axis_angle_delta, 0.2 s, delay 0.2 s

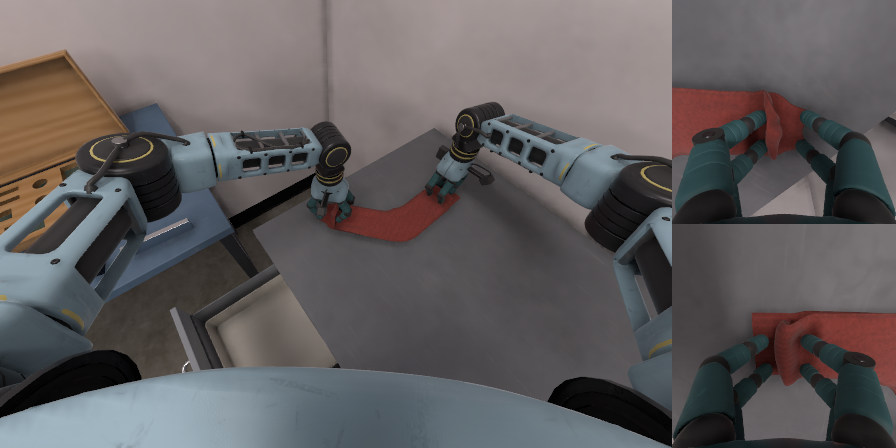R 590 -264 221, 0 0 -100, -70 71 0, 32, tips 18 -24 132, 19 25 130, -19 26 131, -19 -21 131. L 508 36 220, 0 0 -100, 17 99 0, 33, tips 19 24 131, 19 -25 130, -19 -25 130, -19 21 131. Base. Head 3 58. Camera 123 2 786, 52 3 -85, 5 -100 0

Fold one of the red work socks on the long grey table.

right position: 0.3 -0.2 0.0; gripper: 5.3; thumb: 0.0 -1.1 0.0; index: 0.0 1.0 0.0; middle: 0.0 0.9 0.0; ring: 0.0 -1.3 0.0
left position: 0.1 0.4 0.0; gripper: 5.2; thumb: 0.0 1.1 0.0; index: 0.0 -0.9 0.1; middle: 0.0 -0.9 0.1; ring: 0.0 1.4 0.0
base: 0.0 0.0 0.0
head: 0.0 -0.1
